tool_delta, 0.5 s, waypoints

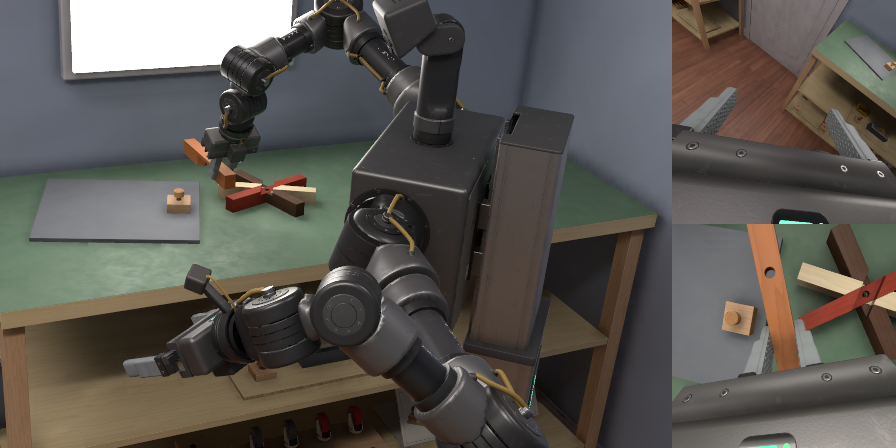R -179 883 2077, -22 90 38, 86 0 51, 26. L -155 712 1116, -68 50 54, 58 -10 81, 110. Base. Camera 983, 3 43 90, 100 -8 0

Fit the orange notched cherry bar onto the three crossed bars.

R477586498477500548475 L500500500 B500500500
